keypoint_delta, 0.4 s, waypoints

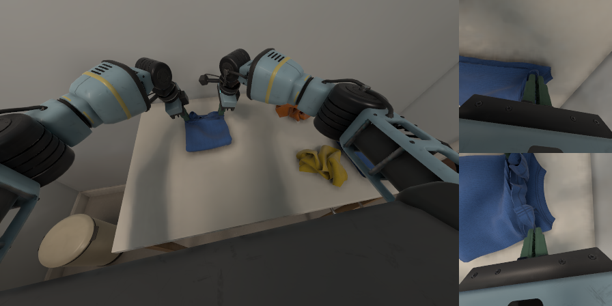R -35 410 504, -25 95 19, -16 -24 96, 3. L -174 414 477, 16 95 26, -22 -22 95, 4. Base. Head -11 54. Camera 1281, 0 81 58, 100 0 0

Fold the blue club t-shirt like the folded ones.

R498514503501501499499498507 L500515503501500498499498507 B500500500
